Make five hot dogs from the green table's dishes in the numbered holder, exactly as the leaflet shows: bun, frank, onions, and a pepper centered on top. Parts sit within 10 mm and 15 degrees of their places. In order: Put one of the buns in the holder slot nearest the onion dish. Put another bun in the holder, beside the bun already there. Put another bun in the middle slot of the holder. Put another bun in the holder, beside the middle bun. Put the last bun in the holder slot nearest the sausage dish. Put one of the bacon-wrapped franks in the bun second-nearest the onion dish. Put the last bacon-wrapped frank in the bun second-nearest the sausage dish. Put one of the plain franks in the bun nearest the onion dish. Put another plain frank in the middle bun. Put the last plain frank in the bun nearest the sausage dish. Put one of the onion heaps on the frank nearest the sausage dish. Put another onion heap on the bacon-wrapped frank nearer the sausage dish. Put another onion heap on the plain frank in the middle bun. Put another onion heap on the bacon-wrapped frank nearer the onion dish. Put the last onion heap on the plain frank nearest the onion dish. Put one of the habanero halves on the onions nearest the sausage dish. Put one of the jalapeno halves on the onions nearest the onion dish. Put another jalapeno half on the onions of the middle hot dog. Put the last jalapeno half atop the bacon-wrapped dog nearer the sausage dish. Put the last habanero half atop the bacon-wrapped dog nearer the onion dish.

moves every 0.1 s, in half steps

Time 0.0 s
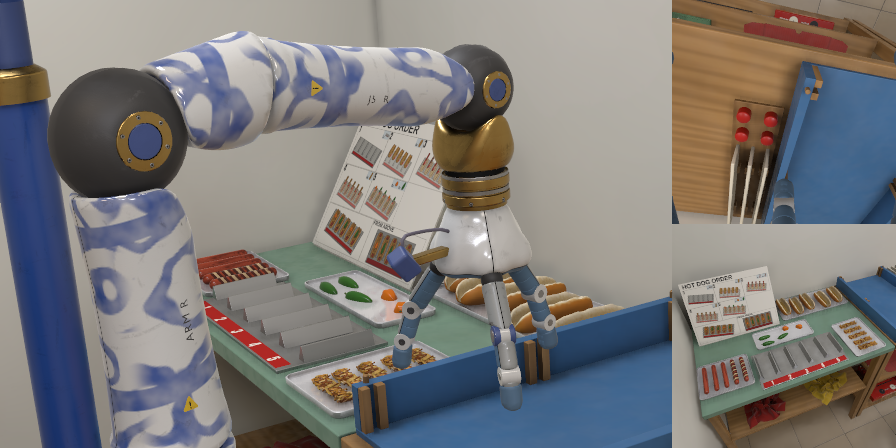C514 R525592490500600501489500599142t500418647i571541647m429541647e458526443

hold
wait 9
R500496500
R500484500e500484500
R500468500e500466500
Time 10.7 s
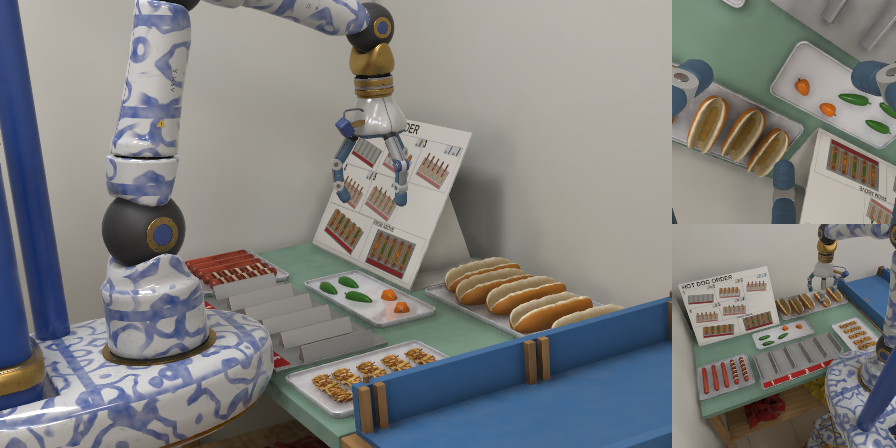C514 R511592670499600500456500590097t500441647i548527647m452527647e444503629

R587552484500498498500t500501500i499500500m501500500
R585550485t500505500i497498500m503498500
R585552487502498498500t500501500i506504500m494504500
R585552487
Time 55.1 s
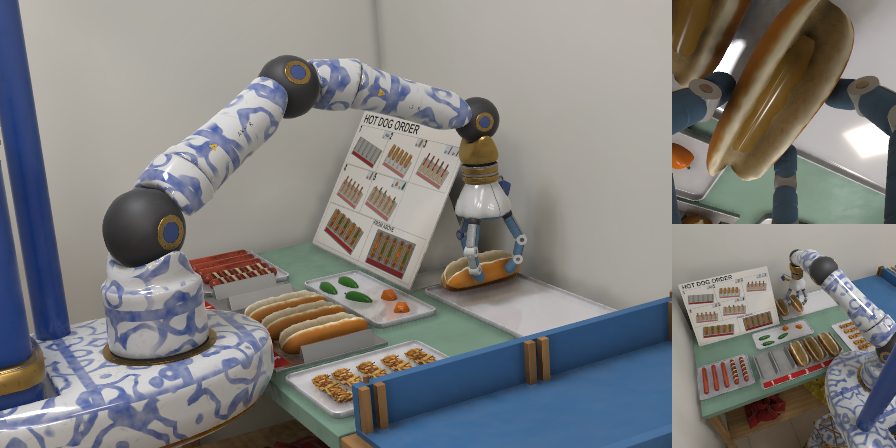C514 R550633698501600500548500412060t500457647i530519646m470519646e476546673

R451474493498462502500t500511498i493494498m508493498
R446486496498448502500t500509499i496495499m505494499
R442492497498440500500t500508499i497496500m503494500
R438496498498436500500t500506499i499497500m501496499
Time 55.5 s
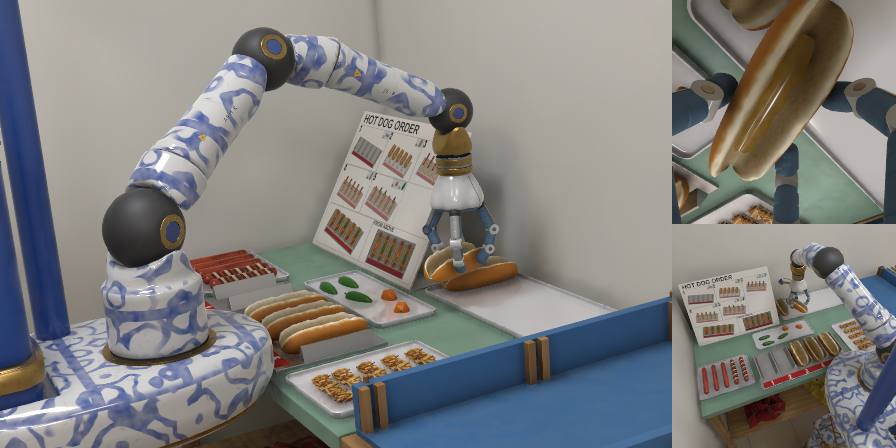C514 R540629697500600500572500431057t500458646i528518645m472519646e468535671

R438498498498436502500t500505499i500498500m500496499
R438500500498436502500t500504500i502498500m499497500e466464487
R440498499500436502500t500503499i502499500m498498500e468466485
R438498500500436502500t500503500i503499501
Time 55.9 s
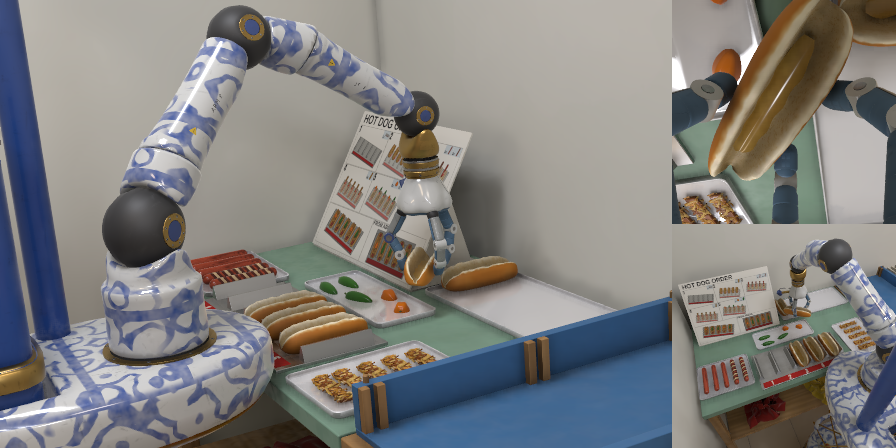C514 R525629696501600500598499478059t500458647i529519646m470519646e460526667

R440498497498436502500t500503500
R438498500498436502500
R439498502498436502500i500498499m500498500
R435498504498436502500
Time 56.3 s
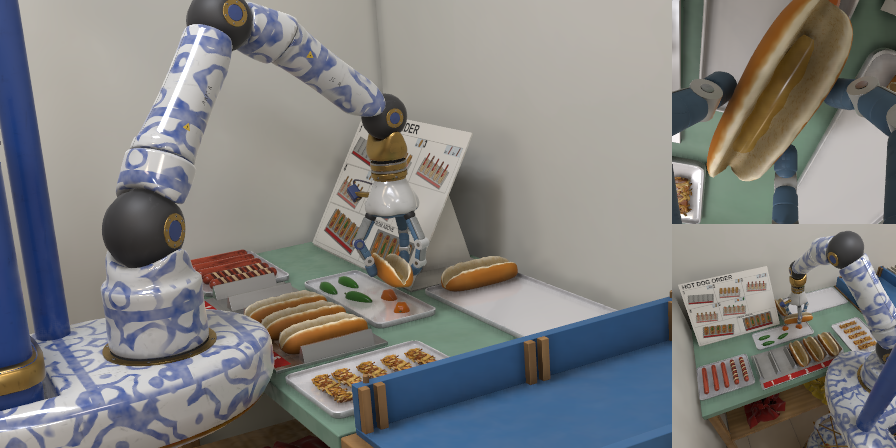C514 R512629696500600500596500527060t500457647i530519646m470519646e454519662

R434498509500436502500
R430498516500436502500t500504499i500498500
R429498520498436500500t500505499i499497500m501497500
R428498525498436500500t500506499m502497500
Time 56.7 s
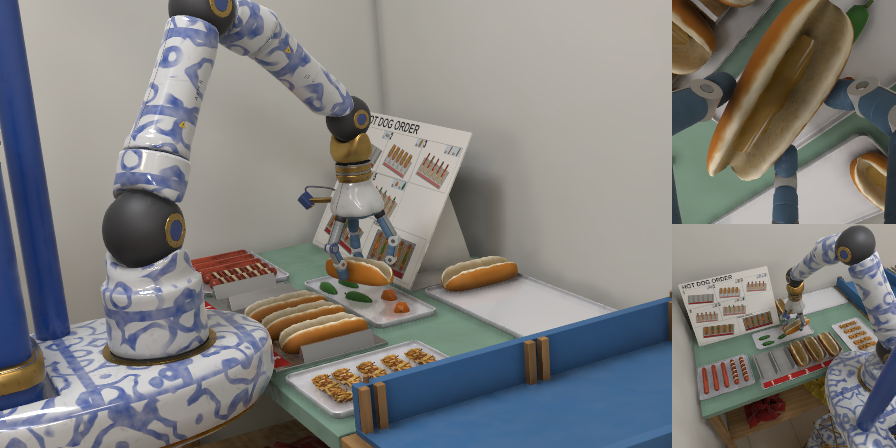C514 R497628699501600500573499569060t500457647i530519646m470519646e449514658

R426498525498436502500i498497500
R426498525500436502500
R428500525500436502500t500505499i500498499m500498499
R426498525498436502500t500504500i501498500m499498500
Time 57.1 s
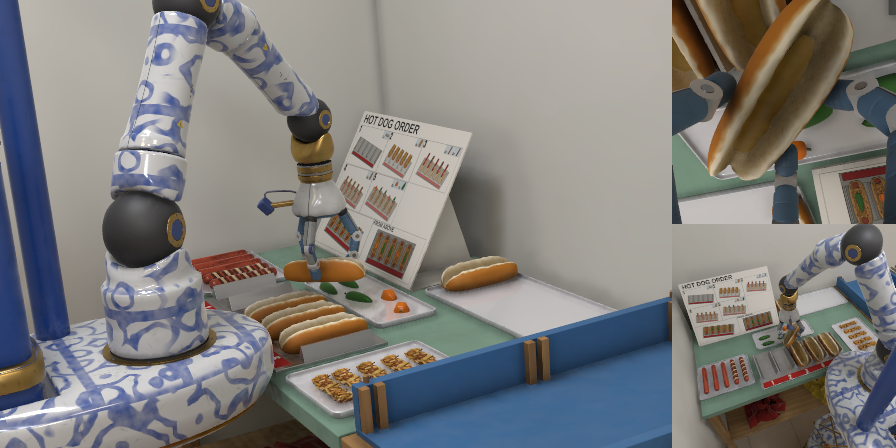C514 R481628705500600501532499595060t500457647i530519646m470519646e444511655

R426498525498436500500i501499500
R426498527500436500500t500503499m499498500
R428498525500438502500t500503499
R435500521500444502500i501498500m499499500
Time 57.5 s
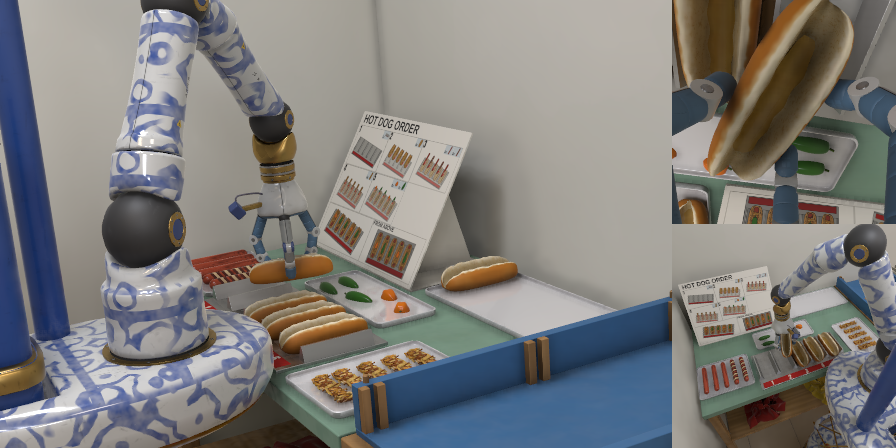C514 R465628710500600500484500599061t500457647i530520646m470520646e440510655

R445500519500452502500m500498500
R460498513500464502500t500505499i499497499m501497499
R475498508498478500500t500506499i498496499m502496499e489500505
R489500505500490500500
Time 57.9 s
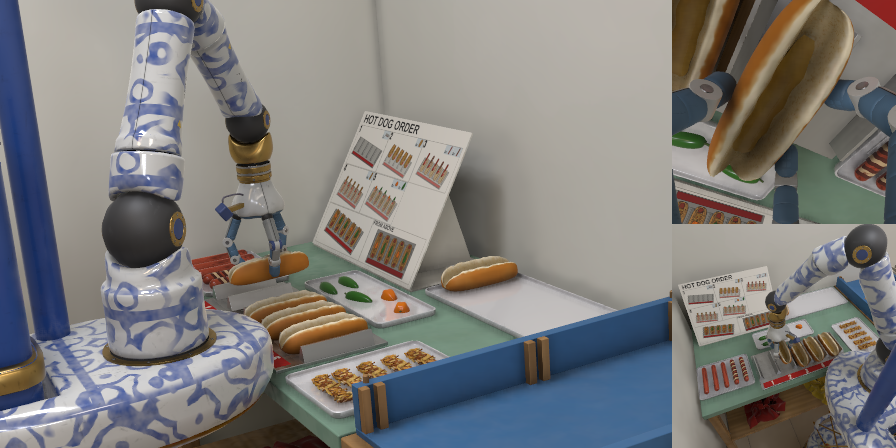C514 R455628713500600500458500591060t500457647i530520646m470520646e438510655

R497500503
hold
hold
R498504498
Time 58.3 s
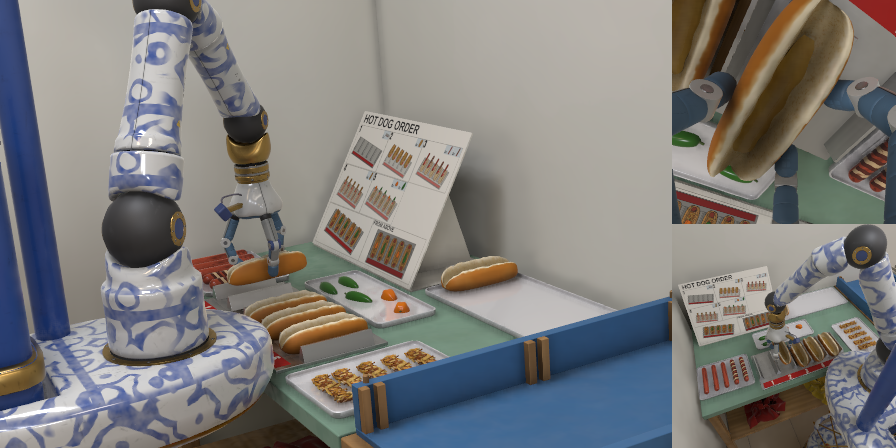C514 R455628713500600501456500590060t500457647i530519646m470519646e438510655

R496512499
R494522499498500500500
R494530499
R494532499
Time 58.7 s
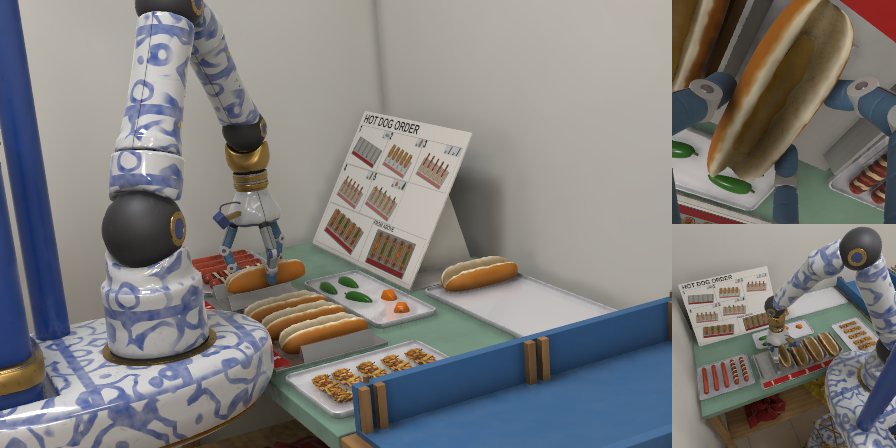C514 R454631713500600500456500590060t500458647i530519646m470519646e438512658

R493532497500498500500t500505500i499498500m501497500
R495526497
R500522498i500498500
R500514500t500504499m500498500
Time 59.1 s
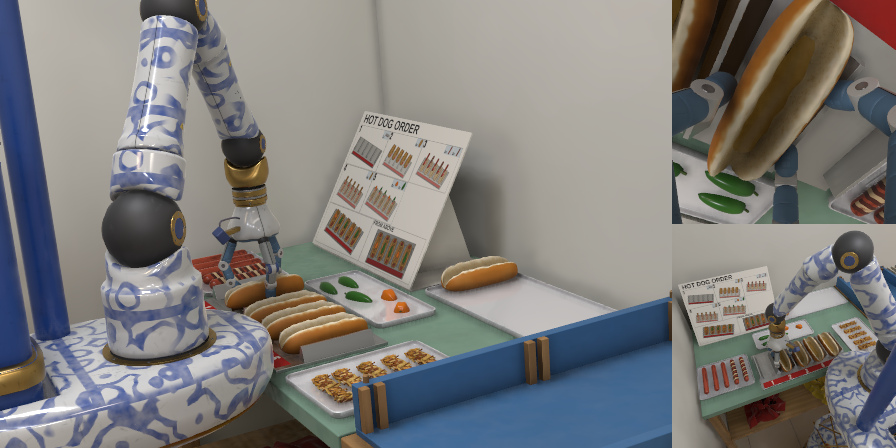C514 R453638713500600500456500590060t500458647i530520646m470519646e439514661

R500510498t500503499i501498500m499499500
Ri501499500m498499501
Rm498498501
Rt500507499i497498499m501496501
Rt500508499i495497499m503495501
R500508500t500507499i496497499m503496500
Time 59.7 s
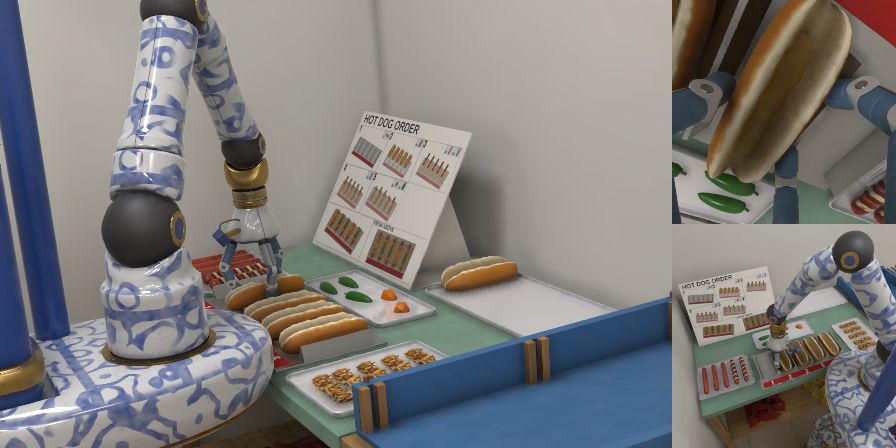C514 R453638713500600501456499590059t500458647i530519646m471519645e439514661

R500506500t500502500i499499500m501499500
R498504500t500499500i501500500m499501500
Rt500498500i502501500m498501500
R498500502t500498499i503502500m497502500
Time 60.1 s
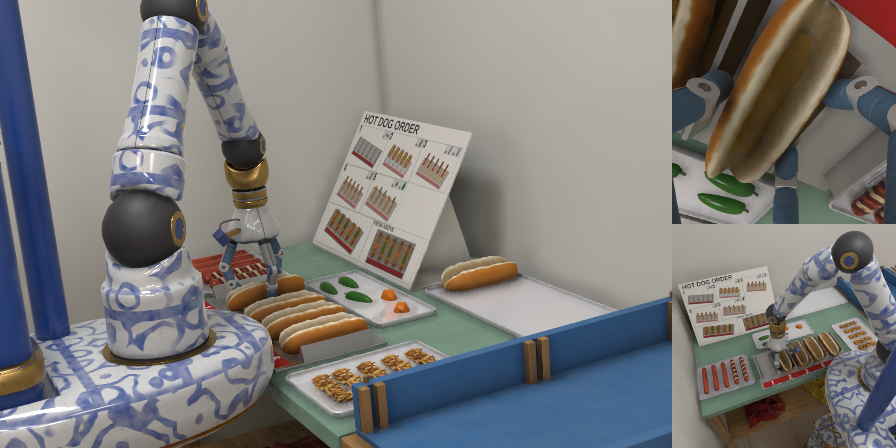C514 R453638713500600500456500590061t500455647i530518646m471519644e439514662

R498498502t500498500i504502501m497502501
R498498502t500495500i509505501m492505502
R498498500t500494500i513508501m488505502
Rt500496500i514509501m487505502
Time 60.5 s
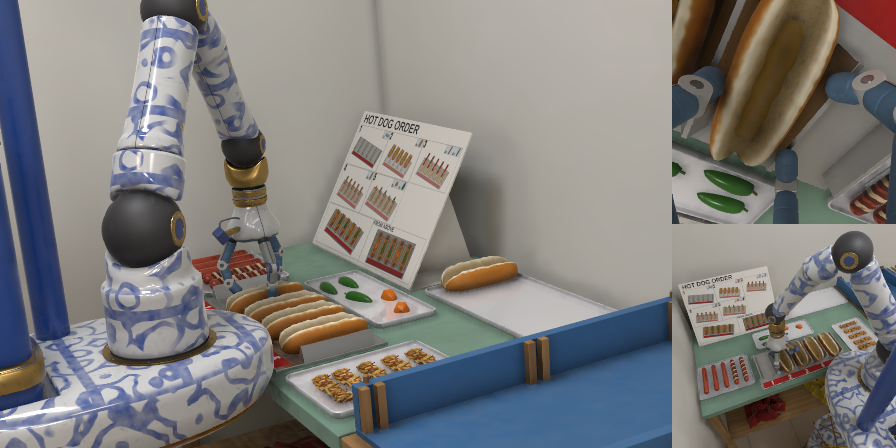C514 R453638713500600500456500590074t500450647i537519646m463523646e439514662

Ri513510500m488504501
Rt500501500i511510500m491503501
R500500502t500503500i508508500
R500492500i504504500m496501500
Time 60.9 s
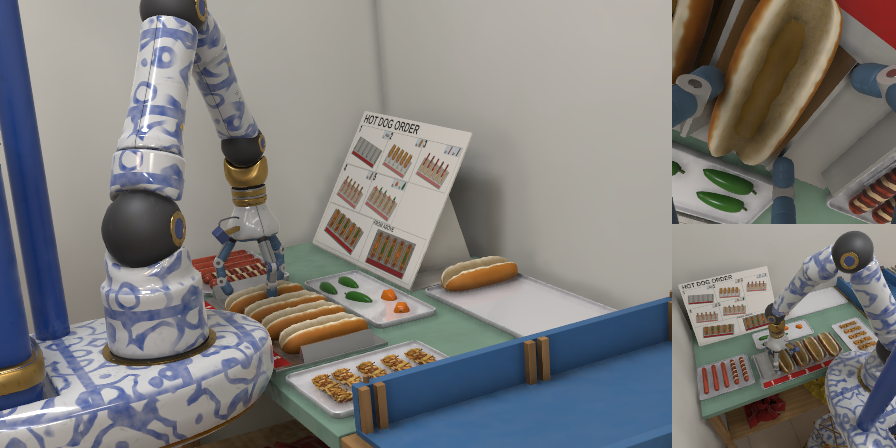C514 R453638714500600500456500590090t500450647i548529646m453526647e439514662

R502480500500502500500t500503500i497498500m498500500
R508466498500506500500i494495500m504498500
R520458496500514498500t500494500i499498500m500501500
R537460492500528498500t500493500
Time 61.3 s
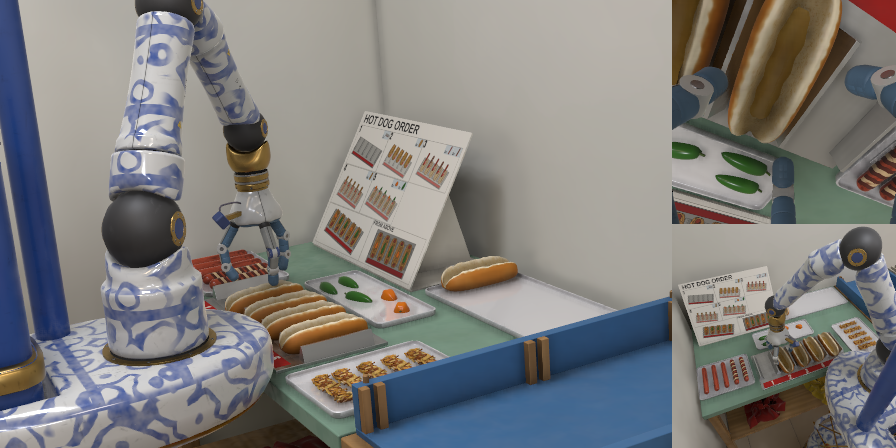C514 R455631713500600500460500592086t500451647i545526646m454525647e438511658

R552468486502540500500
R570482484502552500500
R582492481502560498500
R586496480502562498500
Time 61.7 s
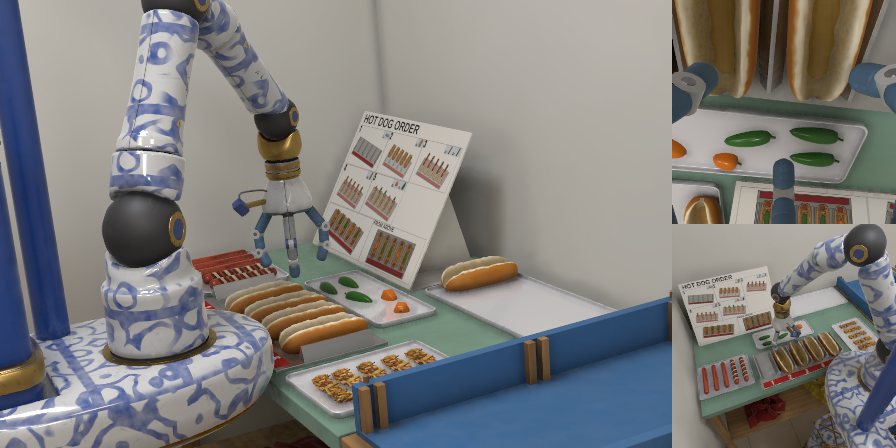C514 R471627709501600501502499600093t500445647i547527646m453527647e441510655

R586496480503564497500
R588496480503564497500
R586498480503562497500
R585498479503564497500e518512514
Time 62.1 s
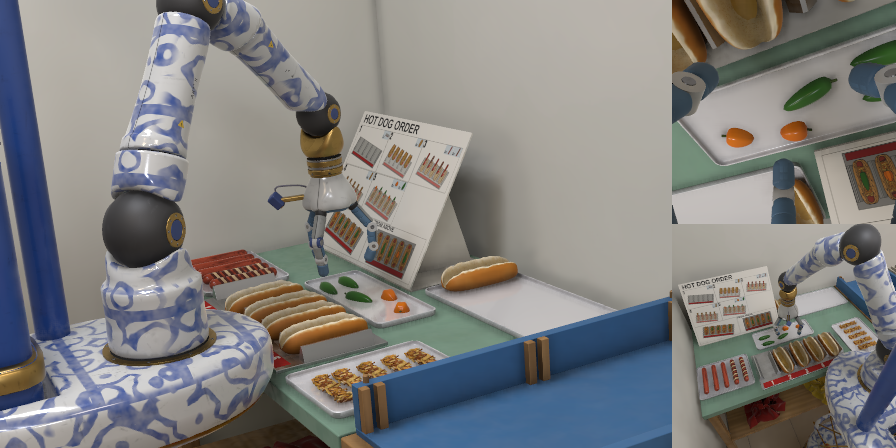C514 R490626705503600502548497588093t500445647i547527646m453527647e446512656

R586496480505564497500
R586496480505562497500
R588496480506564499500
R586496480506564499500
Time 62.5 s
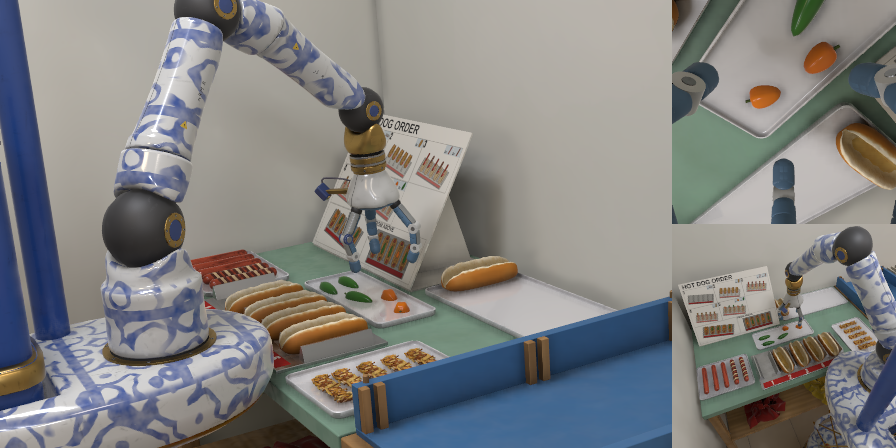C514 R509625701504600504584494555093t500445647i547527646m453527647e451516659

R586496480506562499500
R586496480506562499500
R586498480506564499500
R581498486506564499500
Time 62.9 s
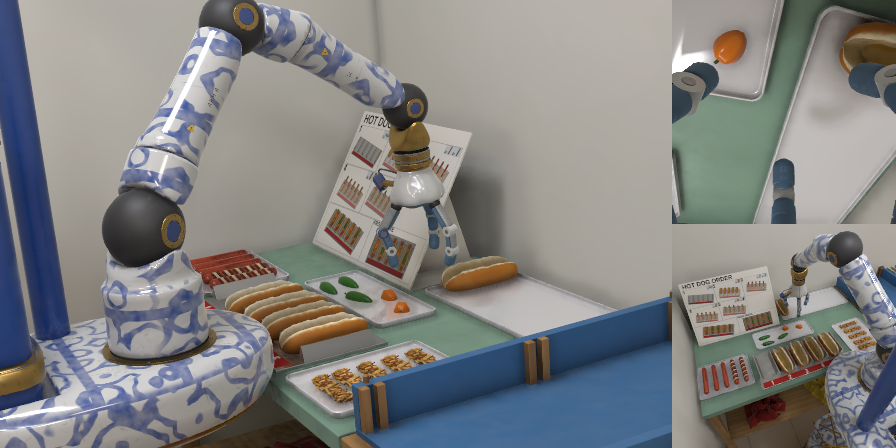C514 R525625698506600505599493516093t500445647i547527646m453527647e459521662

R577496495506562499500
R572496510508562498500
R565496526508562498500
R558496540508562498500
